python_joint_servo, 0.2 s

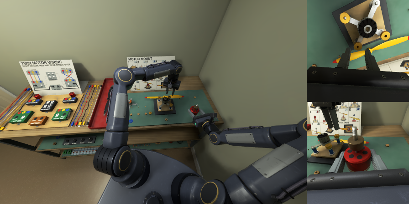R joints 19 42 11 130 -42 -53 -18, 504 -100 132, 78 57 -26, 59 -81 0, 57. L joints 6 61 45 63 -57 83 -144, 596 92 141, 0 0 -100, 6 100 0, 34. Torso joints 569. Base. Head 20 52. Camera 45 26 716, 58 21 -79, 35 -94 0
right.servo_j([0.338, 0.737, 0.186, 2.265, -0.730, -0.925, -0.309])
right.gripper.move(0.057)
left.servo_j([0.111, 1.064, 0.788, 1.096, -0.999, 1.453, -2.518])
left.gripper.move(0.034)
torso.move(0.569)
base.move(0.000, 0.000, 0.000)
head.move(0.352, 0.901)

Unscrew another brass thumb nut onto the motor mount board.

right.servo_j([0.339, 0.737, 0.187, 2.265, -0.730, -0.926, -0.309])
right.gripper.move(0.047)
left.servo_j([0.122, 1.080, 0.775, 1.119, -1.009, 1.416, -2.505])
head.move(0.350, 0.901)
